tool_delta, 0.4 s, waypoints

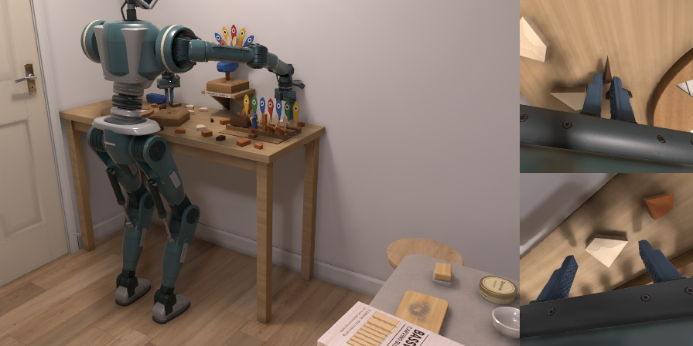R 118 598 2326, 0 100 0, 56 0 -83, 83. L -470 597 2599, 0 100 -1, -88 0 -47, 12. Base. Camera 643, 0 36 93, 100 0 0

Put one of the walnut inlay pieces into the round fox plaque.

R500500500 L435605469500500522498
